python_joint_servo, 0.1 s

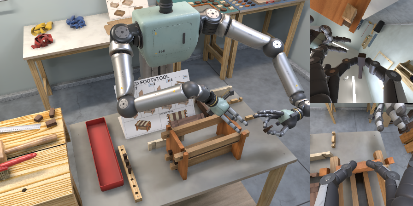R joints 57 16 -61 104 -65 -24 155, 486 170 1069, 15 69 -70, 99 -8 13, 19, tips 0 -19 145, 23 102 129, 0 18 146, -23 101 131. L joints 68 52 -107 57 40 75 31, 621 268 1075, 12 -99 -10, 89 15 -44, 10, tips 0 15 144, 23 -78 145, 0 -13 146, -23 -78 145. Torso joints 844. Base. Camera 1290 -478 1995, -72 24 -65, 34 94 -3
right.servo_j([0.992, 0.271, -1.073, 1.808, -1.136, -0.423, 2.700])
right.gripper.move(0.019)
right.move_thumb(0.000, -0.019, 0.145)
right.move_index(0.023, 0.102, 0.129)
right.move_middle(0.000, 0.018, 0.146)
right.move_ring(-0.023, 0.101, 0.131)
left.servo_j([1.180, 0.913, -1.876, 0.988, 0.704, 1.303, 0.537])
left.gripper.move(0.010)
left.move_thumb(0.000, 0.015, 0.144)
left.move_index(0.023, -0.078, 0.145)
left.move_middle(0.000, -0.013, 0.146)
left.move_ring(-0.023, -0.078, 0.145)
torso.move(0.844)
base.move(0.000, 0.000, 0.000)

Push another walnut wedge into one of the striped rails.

right.gripper.move(0.020)
right.move_index(0.023, 0.102, 0.130)
right.move_ring(-0.023, 0.103, 0.128)
left.servo_j([1.161, 0.875, -1.907, 0.923, 0.829, 1.299, 0.333])
left.gripper.move(0.000)
left.move_thumb(0.000, -0.013, 0.128)
left.move_middle(0.000, 0.029, 0.116)
left.move_ring(-0.023, -0.077, 0.145)
